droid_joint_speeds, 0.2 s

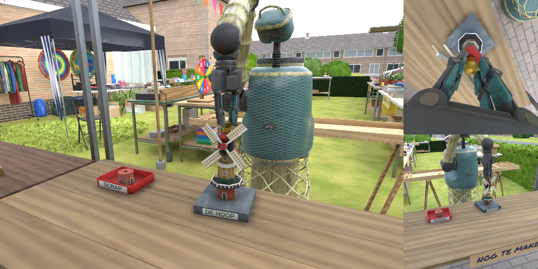R joints 157 -13 6 96 12 -60 149, 731 -56 286, 0 2 -100, -58 82 1, 25. Torso joints 461. Camera 1470 169 437, -89 -37 -25, -38 92 -2

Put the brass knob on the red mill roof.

[0.01, -0.06, -0.05, 0.00, 0.06, -0.01, 1.07, 0.87, -0.004]
